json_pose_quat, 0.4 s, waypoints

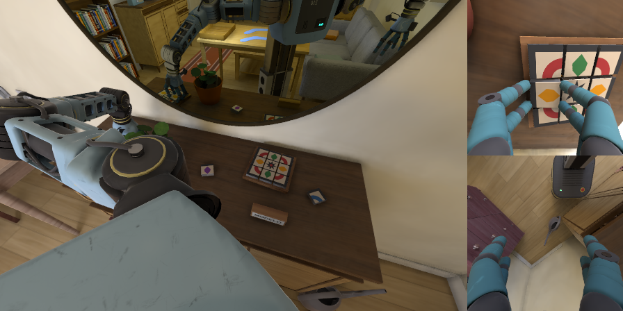R 364 -303 231, 0 0 -100, 0 100 0, 112, tips 19 -66 131, 19 66 131, -19 66 131, -19 -66 131. L 19 738 35, -11 11 -99, -83 53 16, 42, tips 19 29 131, 19 -29 131, -19 -29 131, -19 29 131. Base. Head 58 50. Camera 92 67 589, 34 54 -77, 85 -53 0
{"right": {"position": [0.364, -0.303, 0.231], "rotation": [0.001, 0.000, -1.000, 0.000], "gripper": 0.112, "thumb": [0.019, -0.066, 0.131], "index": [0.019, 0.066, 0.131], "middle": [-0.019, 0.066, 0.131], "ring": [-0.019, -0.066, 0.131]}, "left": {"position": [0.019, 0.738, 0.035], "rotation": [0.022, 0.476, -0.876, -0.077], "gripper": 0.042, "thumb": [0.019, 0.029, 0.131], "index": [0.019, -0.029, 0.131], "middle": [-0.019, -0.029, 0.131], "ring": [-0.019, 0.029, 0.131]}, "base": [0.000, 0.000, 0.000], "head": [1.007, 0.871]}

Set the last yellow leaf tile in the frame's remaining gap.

{"left": {"position": [0.019, 0.736, 0.036], "rotation": [0.023, 0.475, -0.876, -0.077], "gripper": 0.047, "thumb": [0.019, 0.032, 0.131], "index": [0.019, -0.033, 0.131], "middle": [-0.019, -0.032, 0.131], "ring": [-0.019, 0.033, 0.131]}, "head": [1.004, 0.871]}
